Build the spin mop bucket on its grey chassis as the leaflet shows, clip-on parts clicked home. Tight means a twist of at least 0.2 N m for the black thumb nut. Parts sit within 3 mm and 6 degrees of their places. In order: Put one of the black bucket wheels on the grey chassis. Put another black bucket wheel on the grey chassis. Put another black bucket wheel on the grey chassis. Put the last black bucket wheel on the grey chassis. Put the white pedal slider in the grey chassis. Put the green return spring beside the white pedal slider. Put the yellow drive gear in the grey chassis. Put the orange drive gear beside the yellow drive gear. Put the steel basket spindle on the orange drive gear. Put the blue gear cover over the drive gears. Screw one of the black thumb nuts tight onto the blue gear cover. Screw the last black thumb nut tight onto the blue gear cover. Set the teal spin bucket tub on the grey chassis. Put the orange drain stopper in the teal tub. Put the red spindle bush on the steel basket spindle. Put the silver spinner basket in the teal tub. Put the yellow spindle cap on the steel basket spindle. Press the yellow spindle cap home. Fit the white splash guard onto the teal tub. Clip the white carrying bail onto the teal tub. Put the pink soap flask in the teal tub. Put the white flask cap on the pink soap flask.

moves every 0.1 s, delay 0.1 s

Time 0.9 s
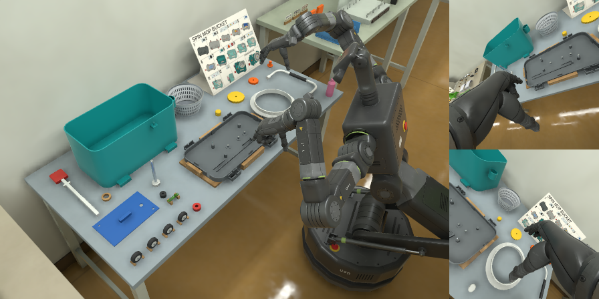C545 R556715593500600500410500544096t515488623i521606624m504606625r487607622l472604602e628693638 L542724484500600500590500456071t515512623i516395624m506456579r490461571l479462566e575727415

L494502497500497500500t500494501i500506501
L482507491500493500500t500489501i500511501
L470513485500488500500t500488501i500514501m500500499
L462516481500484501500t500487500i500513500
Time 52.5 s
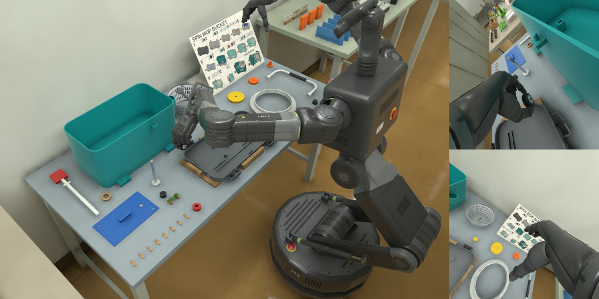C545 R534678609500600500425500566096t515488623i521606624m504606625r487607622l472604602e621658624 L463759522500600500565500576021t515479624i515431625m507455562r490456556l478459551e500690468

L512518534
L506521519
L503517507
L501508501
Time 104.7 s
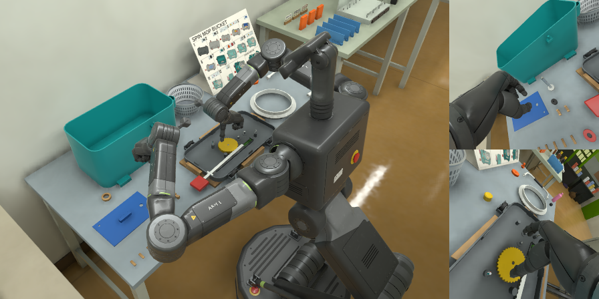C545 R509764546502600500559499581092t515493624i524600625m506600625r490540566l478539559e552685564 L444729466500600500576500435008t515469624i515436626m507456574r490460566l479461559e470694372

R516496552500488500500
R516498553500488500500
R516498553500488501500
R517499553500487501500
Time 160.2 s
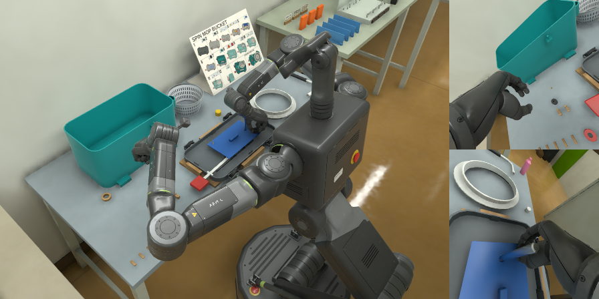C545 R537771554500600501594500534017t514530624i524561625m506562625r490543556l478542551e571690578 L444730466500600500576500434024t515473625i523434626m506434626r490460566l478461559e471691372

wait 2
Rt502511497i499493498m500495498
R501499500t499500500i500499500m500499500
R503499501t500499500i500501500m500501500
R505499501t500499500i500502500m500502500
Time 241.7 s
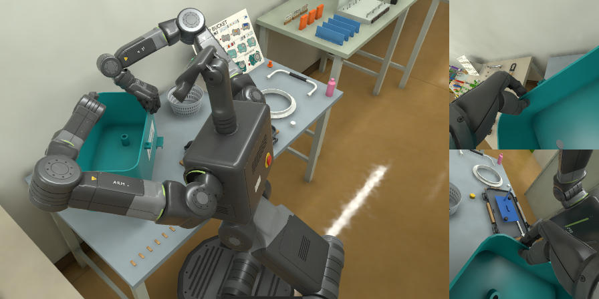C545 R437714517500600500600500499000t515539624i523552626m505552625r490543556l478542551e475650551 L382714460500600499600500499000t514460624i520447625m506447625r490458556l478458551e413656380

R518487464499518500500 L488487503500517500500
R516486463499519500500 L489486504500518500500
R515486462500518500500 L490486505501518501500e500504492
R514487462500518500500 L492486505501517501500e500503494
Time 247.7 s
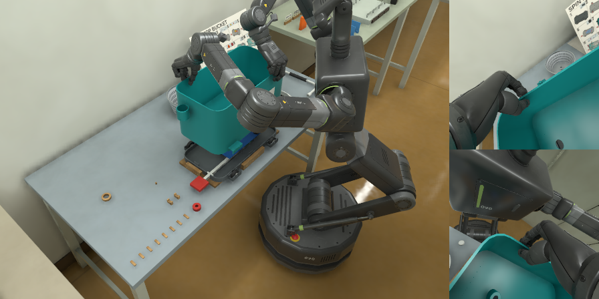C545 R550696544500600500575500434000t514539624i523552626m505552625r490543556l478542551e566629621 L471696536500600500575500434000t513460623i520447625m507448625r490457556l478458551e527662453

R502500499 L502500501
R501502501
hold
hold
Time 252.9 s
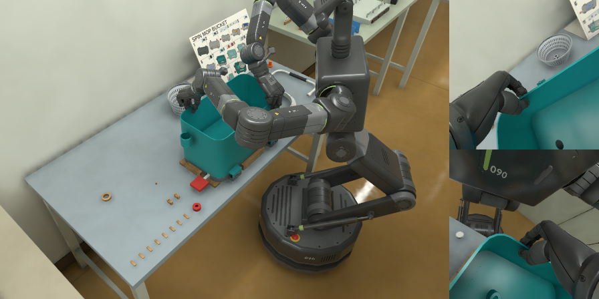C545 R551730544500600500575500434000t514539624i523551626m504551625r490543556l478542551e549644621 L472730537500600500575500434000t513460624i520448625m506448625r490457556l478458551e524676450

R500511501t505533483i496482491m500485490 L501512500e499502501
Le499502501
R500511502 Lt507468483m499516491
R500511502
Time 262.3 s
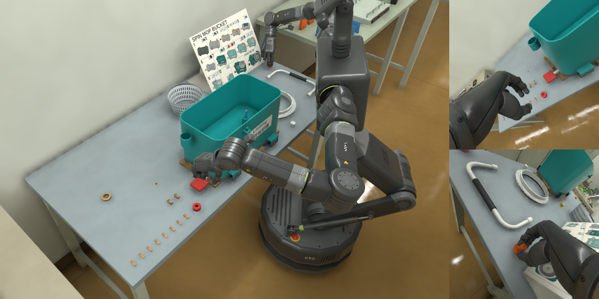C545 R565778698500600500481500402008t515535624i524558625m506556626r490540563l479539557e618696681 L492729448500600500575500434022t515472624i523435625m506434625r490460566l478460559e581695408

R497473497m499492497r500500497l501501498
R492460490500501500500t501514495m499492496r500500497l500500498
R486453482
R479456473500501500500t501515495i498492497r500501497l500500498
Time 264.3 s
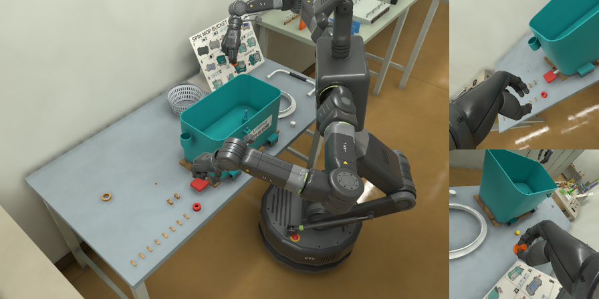C545 R512732628501600501472501404007t516535624i524558625m507556625r490542556l478542551e588683677 L491729448500600500575500434022t515472624i523435625m506434625r490460566l478460559e581695408

R478483450500502500500e466483483
R481483448500502501500e467484481
R483482447500502501500e468481478
R486482447499502501500e470477475
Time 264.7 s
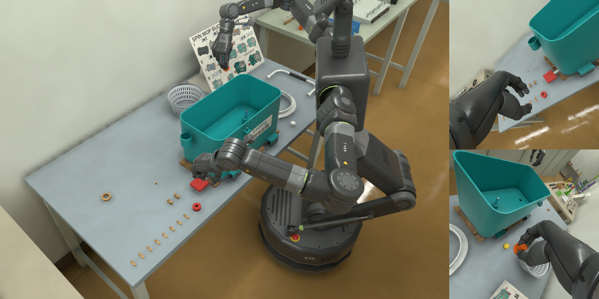C545 R503726607501600501469501405007t516535624i524558625m507556625r490542556l478542551e574676670 L491729448500600500575500434022t515472624i523435625m506434625r490460566l478460559e581695408

R488482446499502500500
R490483447500502500500
R492483445500502500500
R493483445499502501500
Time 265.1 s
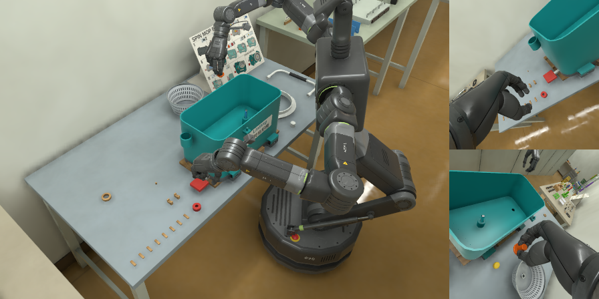C545 R498719585501600501467501406007t516535624i524558625m507556625r490542556l478542551e562667659 L491729448500600500575500434022t515472624i523435625m506434625r490460566l478460559e581695408

R494483445499502501500
R494483446499502501500
R494483445500502500500
R494483444500502500500
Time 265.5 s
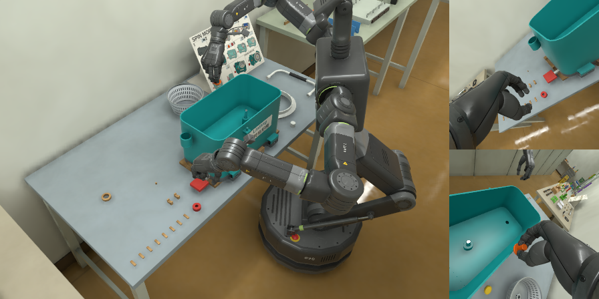C545 R495713562501600500464501407007t516535624i524558625m507556625r490542556l478542551e552660644 L491729448500600500575500434022t515472624i523435625m506434625r490460566l478460559e581695408

R494485444500502501500
R494490445499502501500
R494496445499502501500
R494508446499502500500
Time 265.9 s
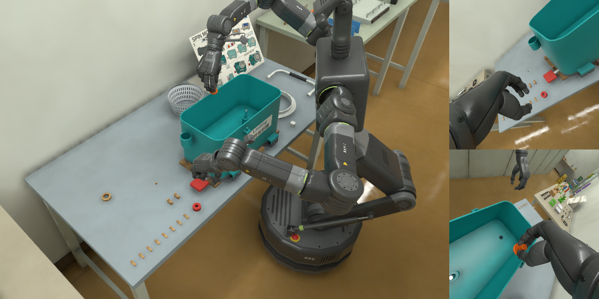C545 R492707539501600501461501408007t516535624i524558625m507556625r490542556l478542551e544654625 L491729448500600500575500434022t515472624i523435625m506434625r490460566l478460559e581695408

R495520451
R496535463500502500500
R497546475
R499553488499502501500e491515482
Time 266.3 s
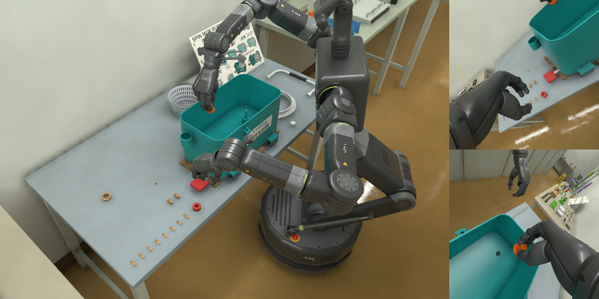C545 R490715519502600500459501409007t516535624i524558625m507556625r490542556l478542551e539656607 L491729448500600500575500434022t515472624i523435625m506434625r490460566l478460559e581695408

R500556496e493513485
R501554500499502501500e493514487
R501550501t501518493m499489494r500501500e493515486
R502541501e494514489
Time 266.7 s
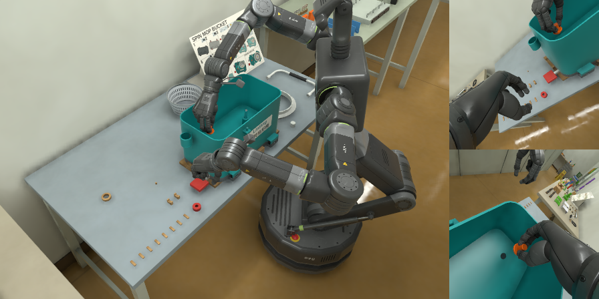C545 R489737515501600500457500410007t516535624i524558625m507556625r490542556l478542551e535662601 L491729448500600500575500434022t515472624i523435625m506434625r490460566l478460559e581695408

R501529501
R501515501
R501504501
Ri499492497
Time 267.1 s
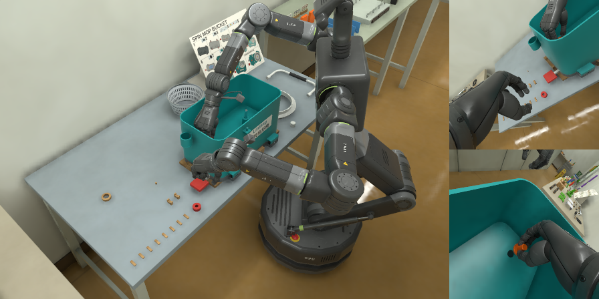C545 R489750515501600499457500410007t516535624i523558625m506555625r490543556l478542551e534667598 L491729448500600500575500434022t515472624i523435625m506434625r490460566l478460559e581694408

R501499501
hold
R501504502
R501513502
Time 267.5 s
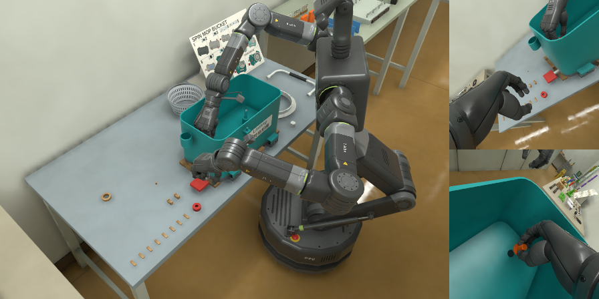C545 R489751515501600499457500410007t516535624i524557625m506556625r490543556l478542551e534667598 L491729448500600500575500434022t515472624i523435625m506434625r490460566l478460559e581694408

R502519503
R501517502
R501512502
R501510501
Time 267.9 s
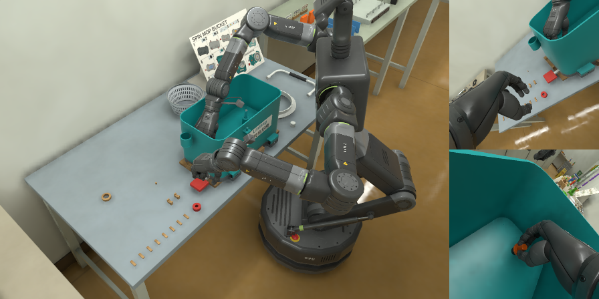C545 R489758516501600499457500410007t516535624i524557625m506556625r490543556l478542551e533671598 L491729448500600500575500434022t515472624i523435625m506434625r490460566l478460559e581694408

R501507501
R501506500
R501504501
hold
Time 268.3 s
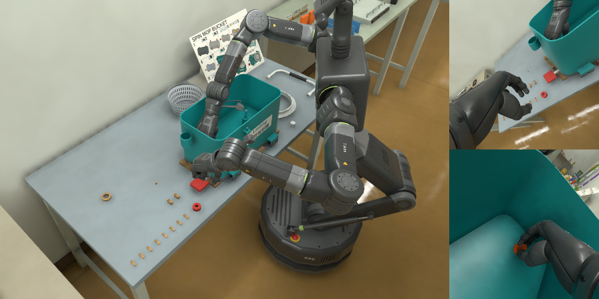C545 R489761516501600499457500410007t516535624i524557625m506556625r490543556l478542551e532673597 L491729448500600500575500434022t515472624i523435625m506434625r490460566l478460559e581694408

hold
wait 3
R502499501
R503499502
hold
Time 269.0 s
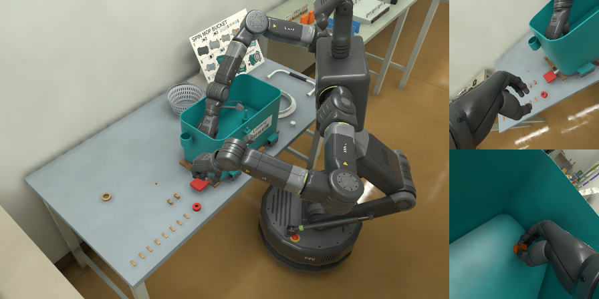C545 R489761516501600499457500410007t516535624i524558625m506556625r490543556l478542551e532673597 L491729448500600500575500434022t515472624i523435625m506434625r490460566l478460559e581694408

hold
hold
R502501501
R502503501
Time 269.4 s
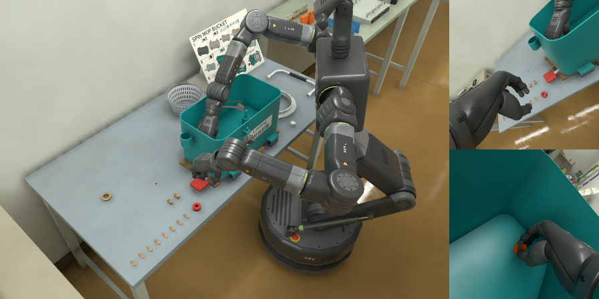C545 R489761516500600499457499410007t516535624i524558625m506556625r490543556l478542551e532673597 L491729448500600500575500434022t515472624i523435625m506434625r490460566l478460559e581694408

R502506501
R502507502
R502509502
R502512502
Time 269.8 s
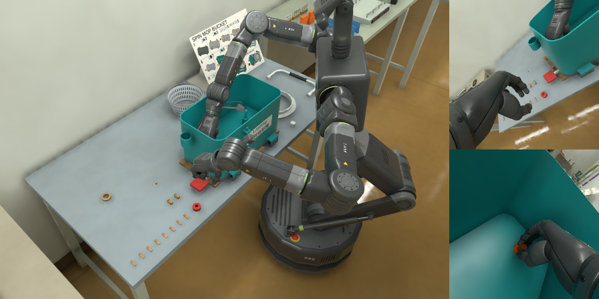C545 R489762516500600499457499410007t516535624i524557625m506556625r490543556l478542551e532673597 L491729448500600500575500434022t515472624i523435625m506434625r490460566l478460559e581694408

R502514502501500499500
R503517502t502520493m499491496
R503519503
R503519503
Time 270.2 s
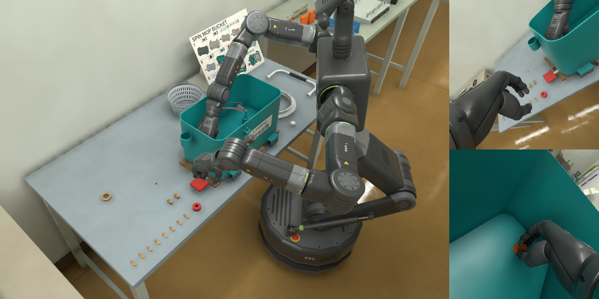C545 R489763516499600498456498410007t515534624i524557624m506555624r490543556l478542551e532674596 L492729448500600500575500434022t515472624i523435625m506434625r490460566l478460559e581694408

hold
hold
R502521503
R502523503
hold
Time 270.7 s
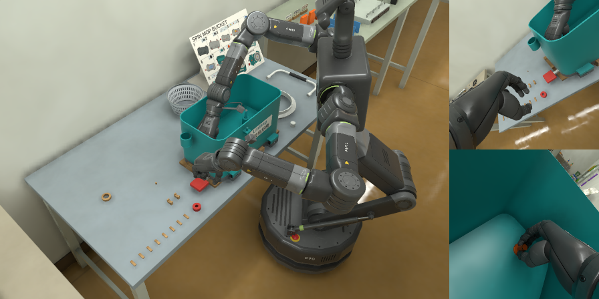C545 R489763516499600498456498410007t515534624i524557624m506555624r490543556l478542551e532674596 L492729448500600500575500434022t515472624i523435625m506434625r490460566l478460559e581694408

hold
hold
R502519503
R502514503
R502508503
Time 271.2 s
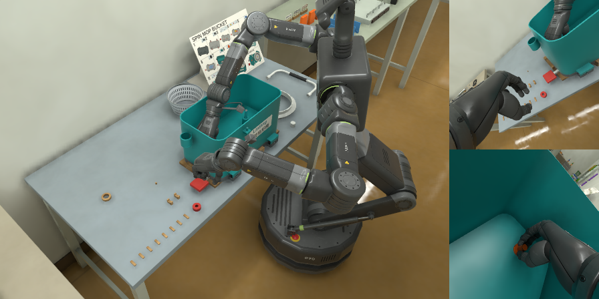C545 R489763516500600499456499410007t515534624i524557624m506555624r490543556l478542551e532674596 L492729448500600500575500434022t515472624i523435625m506434625r490460566l478460559e580694408

R502502503
R502498502
R502495502
hold
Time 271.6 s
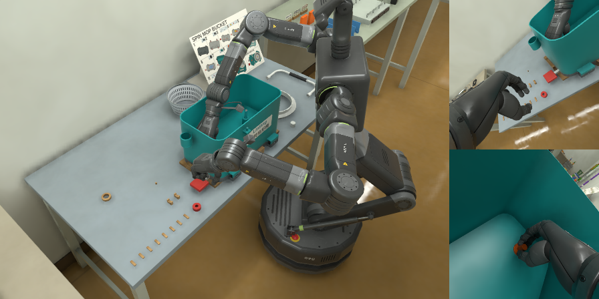C545 R489762516501600500457500410007t516535624i524558625m506556625r490543556l478542551e532673596 L491729448500600500575500434022t515472624i523435625m506434625r490460566l478460559e581695408

hold
Rt501518493i497490496m500489494
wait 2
R502497501t500509497i499495498m499494497
R502498502t499500500i501500500m499500500
Rt500499500i500501500m500501500
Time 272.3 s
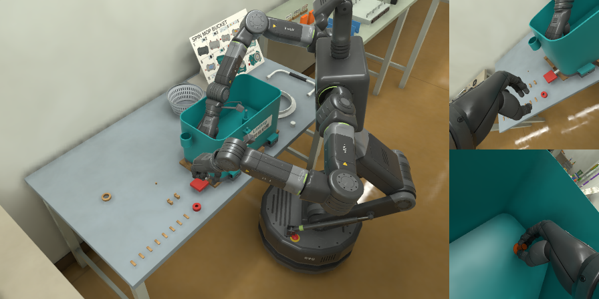C545 R489762516501600499457500410007t516535624i524559625m506557625r490543556l478542551e532673596 L491729448500600500575500434022t515472624i523435625m506434625r490460566l478460559e581694408

R501499502t500498500i500501500m500501500
Rt500498500i500501500m500501500
Rt500497500i500502499m500502499
Rt500495500i499505499m500507499r500499502l500499503
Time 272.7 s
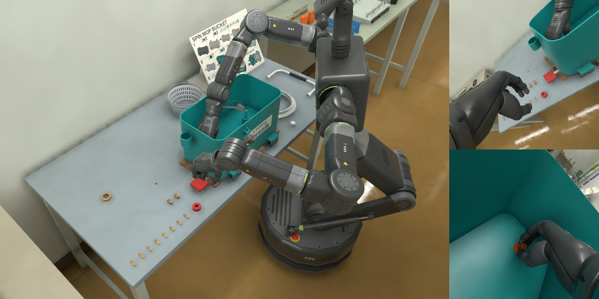C545 R489762517501600499457500410012t515534624i525562626m506559626r490543556l478542551e532673597 L491729448500600500575500434022t515472624i523435625m506434625r490460566l478460559e581694408

Ri499505500m500508499r500498506
Ri499503500m500505499r500499505l501498506
R501494501i500500501m500501500l500499504 L499503502t500506500i500494500m500495500
R502484501m500499500r500500502l500500502 L494512507t500512500i500489500m500489500
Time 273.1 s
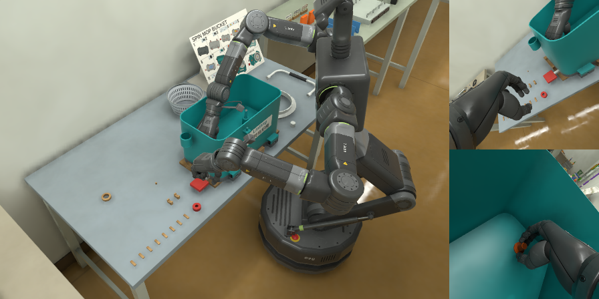C545 R489762517501600499456500410023t515529624i524567625m506567625r490541561l478540554e532673597 L491729448500600500575500434022t515472624i523435625m506434625r490460566l478460559e581694408

R502470502i500499500r500500502l500500502 L489522511t500516500i500484500m500484500
R502457503 L485531515
R502448506r500500502 L484538516t500507500
R504445513501500500500l500500502e512472518 L484541516
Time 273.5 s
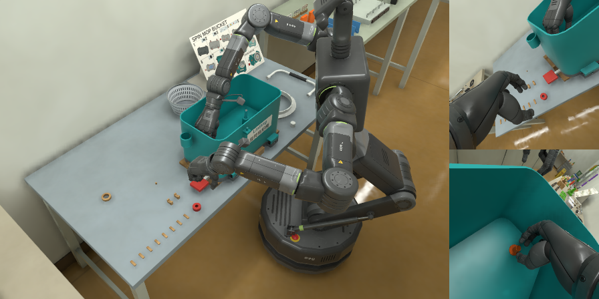C545 R490752517501600499456500410022t515529624i524566625m506566625r490541563l478539558e534666599 L487737452500600500575500434052t515486624i524419625m506419625r490460566l478460559e577693409

R507448522e513475526 L485541514
R509454531500500500500r500499501l501500501 L487542513
R510459538 L490543511
R511467544r500499501 L494541508
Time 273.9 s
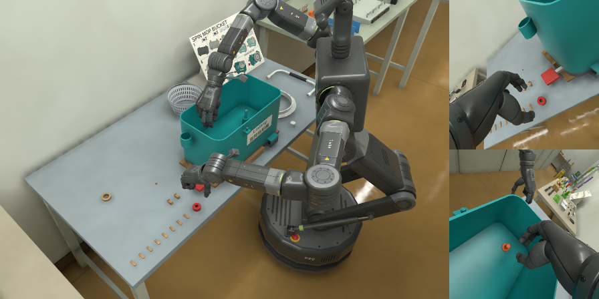C545 R492731525500600500456500410022t515529624i524566625m506566625r490541565l478539560e540655610 L480755457500600500575500434057t515489624i524418625m506417625r490460566l478460559e568693411

R512473548 L496536505
R513478551 L498529503
R514482553 L500520501
R514485553 L501509501
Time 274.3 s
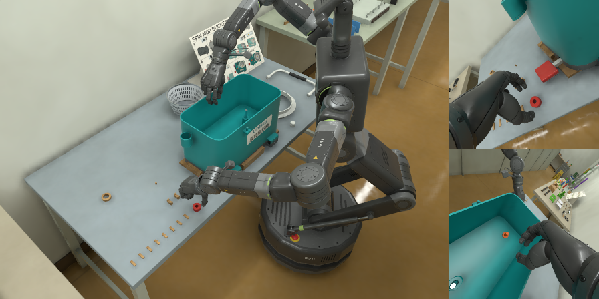C545 R496720544500600500456500410022t515529624i524566625m506566625r490540566l479539560e548650628 L478771460500600500575500434057t515489624i524418625m506417625r490460566l478460559e561695414

R514487554501500500500 L501501500499500500500
R514488554
R514488554
R514488554
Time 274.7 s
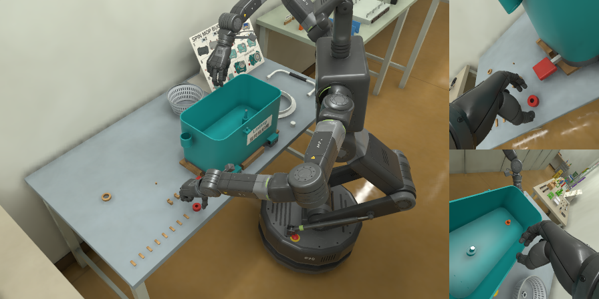C545 R501714566500600500456500410022t515529624i524566625m506566625r490540566l479539560e560650646 L478773459500600499575499434057t515489624i524418625m506417625r490460566l478460559e561695414

R513488554
R513488553
R514488554e531520530
R514488554
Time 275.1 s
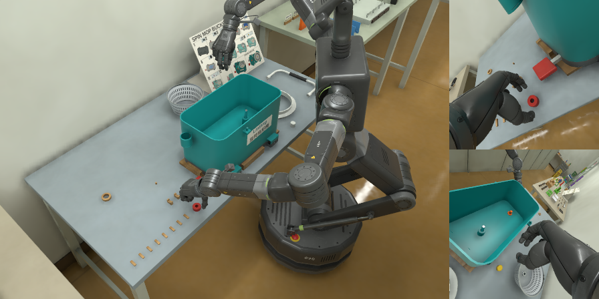C545 R506710587500600500456500410022t515529624i524566625m506566625r490540566l479539560e573655661 L478773460500600499575499434057t515489624i524418625m506417625r490460566l478460559e561695414

R514488555
R513487554
R513488554
R513488554
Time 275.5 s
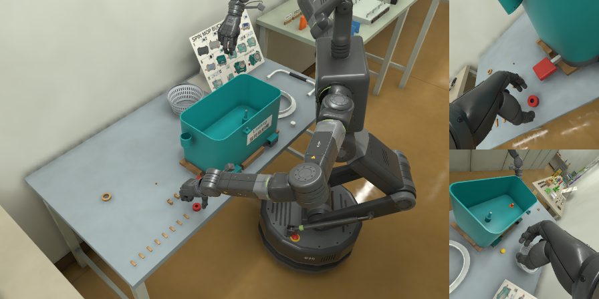C545 R511705609500600500456500410022t515529624i524566625m506566625r490540566l479539560e586663671 L478773460500600499575499434057t515489624i524418625m506417625r490460566l478460559e561696414

R513488552
R513488550
R512490545
R510492536e511503503
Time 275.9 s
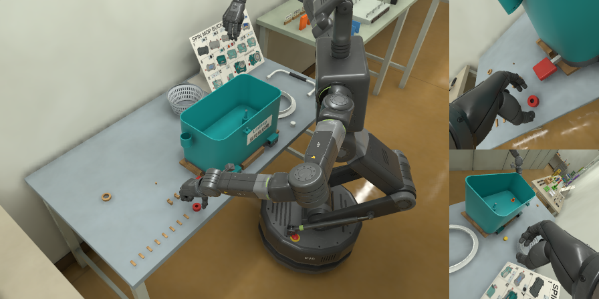C545 R516701631500600500456500410022t515529624i524566625m506566625r490540566l479539560e595670676 L478773460500600499575499434057t515489624i524418625m506417625r490460566l478460559e561696414

R507494526
R503496512
R501498503
hold
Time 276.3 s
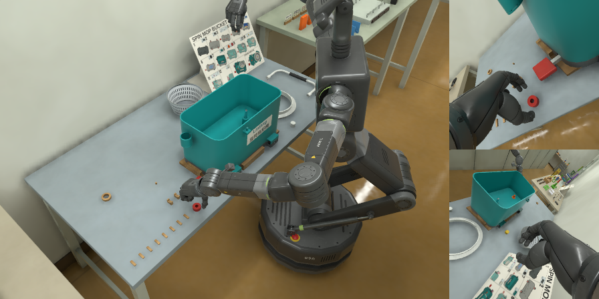C545 R518699642500600500456500410022t515529624i524566625m506566625r490540566l479539560e599671677 L478773460500600499575499434057t515489624i524418625m506417625r490460566l478460559e561696414

hold
R501499500
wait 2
L502498501
hold
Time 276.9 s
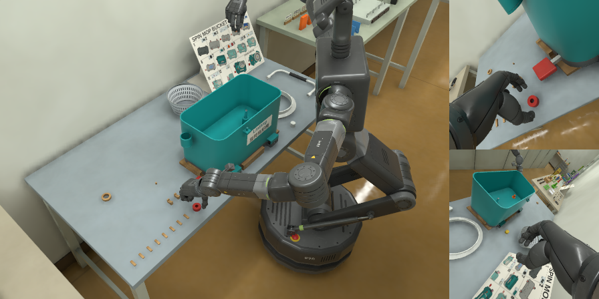C545 R518699642500600500456500410022t515529624i524566625m506566625r490540566l479539560e599671677 L478773460500600499575499434057t515489624i524418625m506417625r490460566l478460559e561696414

hold
hold
L500507500t500494500i500505500m500504500
L499515500m500505500e494500503
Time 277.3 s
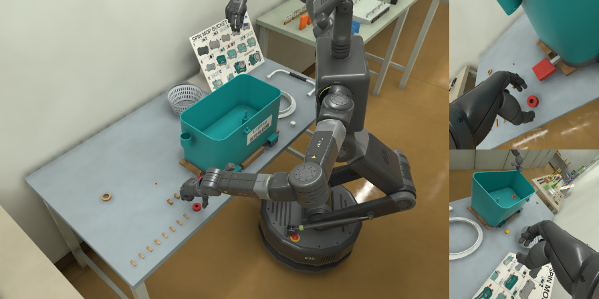C545 R518699642500600500456500410022t515529624i524566625m506566625r490540566l479539560e599671677 L478773460500600499575499434056t515489624i524418625m506417625r490460566l478460559e561696414

L500519500t500494500i500505500e492501504
L500515500t500496500i500504500m500505500e494502503
L501511500t500496500i500504500m500505500e496503502
R501499499 L501506500i500504500m500505500e498502501
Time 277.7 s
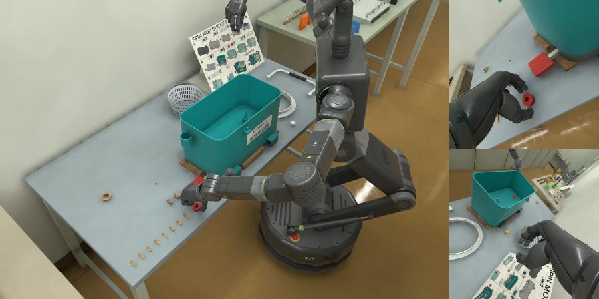C545 R518699642500600500456500410022t515529624i524566625m506566625r490540566l479539560e599671677 L478780460500600499575499434043t515482624i524424625m506424625r490460566l478460559e558696415

Lt500497500i500504500m500505500e500500500
Lt500497500i500504500m500505500
Lt500497500i500504500m500505500
Lt500497500i500504500m500505500
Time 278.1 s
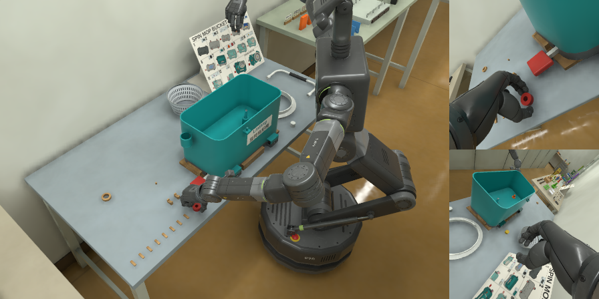C545 R518699642500600500456500410022t515529624i524566625m506566625r490540566l479539560e598671677 L478781460500600499575499434034t515479624i523429625m506430625r490460566l478460559e558697416

Lt500496500i500503500m500505500
Li500504500m500505500
Lt500501500m501500500
Li500504500
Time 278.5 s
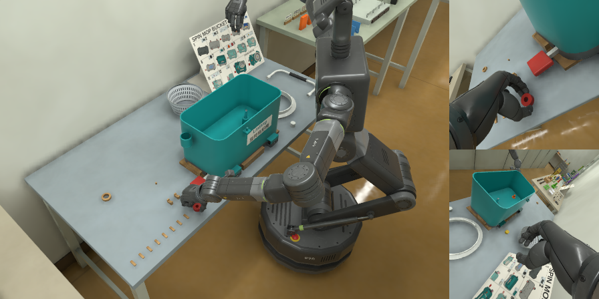C545 R518699642500600500456500410022t515529624i524566625m506566625r490540566l479539560e598671677 L478781460500600499575499434028t515477624i524434625m506435626r490460566l478460559e558697416

Li500504500
Lt500496499i500499500m500502499
Lt501489498i500501499m499505498r500500498l501500499
Lt501489498i499502499r500500497l501500497
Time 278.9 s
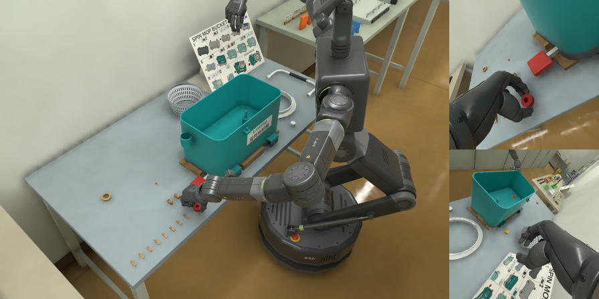C545 R518699642500600500456500410022t515529624i524566625m506566625r490540566l479539560e598671677 L478781460500600499575499434028t515477624i524435625m507434625r490460566l478460559e558697416

Li499504499m500505499
Lt501488498i499506499m500507498r500500497l501500497
Lt501487497i499507498r500500497
Lt501486497m499508497l500500498
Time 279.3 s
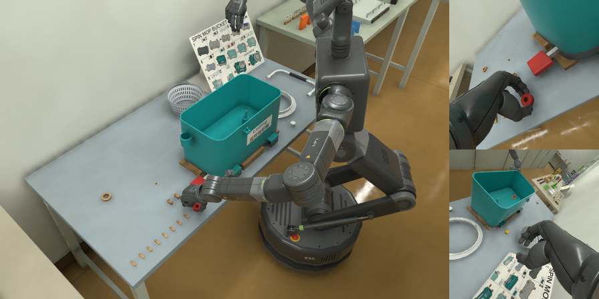C545 R518699642500600500456500410022t515529624i524566625m506566625r490540566l479539560e598671677 L478781460500600499575499434025t515475624i523435625m506435625r490460562l479460556e558697416

Li499507498r500500497l500500498
Ll500500498
hold
Lr500499498l500499498
L501497500
